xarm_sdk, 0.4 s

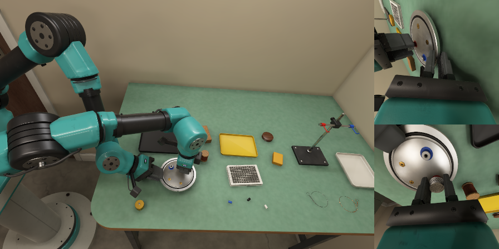R 799 49 45, 0 1 -100, 22 98 1, 29. L 700 20 22, 80 7 -60, -60 -5 -80, 12. Camera 758 -342 708, 5 67 -74, 100 3 9
right.set_servo_cartesian([799.4, 48.6, 45.3, 179.4, -0.1, 167.4])
right.set_gripper_position(265)
left.set_servo_cartesian([699.6, 20.1, 22.3, -127.0, -0.1, -85.0])
left.set_gripper_position(109)

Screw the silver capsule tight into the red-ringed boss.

right.set_servo_cartesian([799.8, 47.7, 44.3, 179.5, -0.3, 118.1])
right.set_gripper_position(230)
left.set_servo_cartesian([700.5, 21.2, 20.3, -127.3, -0.3, -85.0])
left.set_gripper_position(81)
